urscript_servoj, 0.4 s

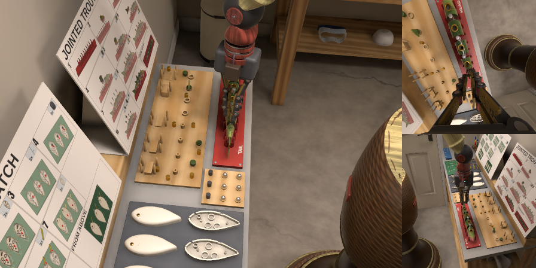R joints 11 13 37 101 5 30 -101, 512 -83 113, 0 4 -100, -100 7 0, 8. Torso joints 331. Base. Camera 397 632 852, 17 -63 -76, -96 -28 2
servoj([0.1935, 0.2301, 0.6425, 1.7588, 0.0812, 0.5158, -1.7647])
rq_move(239)
set_torso([0.331])
set_base([0.000, 0.000, 0.0000])

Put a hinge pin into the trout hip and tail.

servoj([0.1922, 0.2353, 0.6514, 1.7613, 0.0688, 0.4958, -1.7519])
rq_move(255)
